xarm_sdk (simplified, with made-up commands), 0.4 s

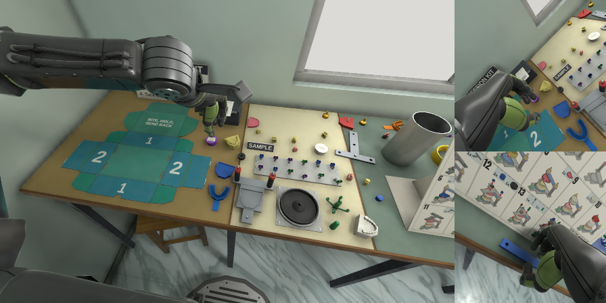R 310 -692 22, 0 0 -100, 100 -4 0, 15, tips 17 26 106, 17 68 108, 6 43 74, -10 40 66, -22 39 60. L 442 103 226, 0 0 -100, -98 18 0, 24, tips 15 -28 125, 24 -66 126, 6 -66 125, -10 -40 66, -22 -39 60. Base. Camera 97 11 562, 63 11 -77, 17 -98 0
right.set_servo_cartesian([309.6, -691.6, 21.9, 179.7, -0.2, 87.6])
right.set_gripper_position(131)
right.move_thumb(16.8, 25.9, 106.4)
right.move_index(17.4, 67.8, 108.0)
right.move_middle(6.2, 43.5, 74.2)
right.move_ring(-9.8, 40.2, 66.0)
right.move_little(-21.5, 39.3, 59.7)
left.set_servo_cartesian([441.9, 103.2, 226.5, -180.0, 0.2, -100.3])
left.set_gripper_position(212)
left.move_thumb(14.7, -27.5, 124.8)
left.move_index(23.7, -66.4, 125.5)
left.move_middle(5.9, -66.5, 125.1)
left.move_ring(-9.7, -40.0, 65.7)
left.move_little(-21.5, -38.9, 59.5)
base.move(0.0, 0.0, 0.0)

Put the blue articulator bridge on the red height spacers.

right.set_servo_cartesian([316.0, -692.0, 20.2, 179.8, -0.2, 87.6])
right.move_thumb(16.8, 26.2, 105.6)
right.move_index(17.4, 67.9, 108.0)
right.move_middle(6.1, 43.5, 74.6)
right.move_ring(-10.6, 40.3, 66.1)
right.move_little(-21.2, 39.6, 58.9)
left.set_servo_cartesian([441.7, 103.3, 226.6, -179.9, 0.2, -100.3])
left.set_gripper_position(214)
left.move_thumb(14.5, -27.7, 124.8)
left.move_index(23.8, -66.3, 125.5)
left.move_middle(5.9, -66.4, 125.1)
left.move_ring(-9.8, -39.9, 65.1)
left.move_little(-20.6, -38.8, 59.7)
base.move(0.0, -0.1, 0.0)
